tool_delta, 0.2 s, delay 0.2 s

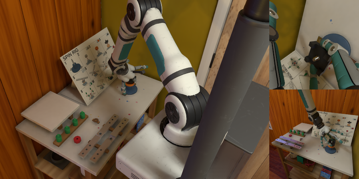R 38 856 1122, 32 74 59, -80 55 -25, 150, tips 0 -105 140, 28 -4 154, 61 83 140, -26 33 150, -97 -31 140. Base. Camera 952, 4 65 76, 100 -7 0

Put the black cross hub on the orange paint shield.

R505506507500500500485t500500500i492504498m500500500r506495499l500500500 B500500500
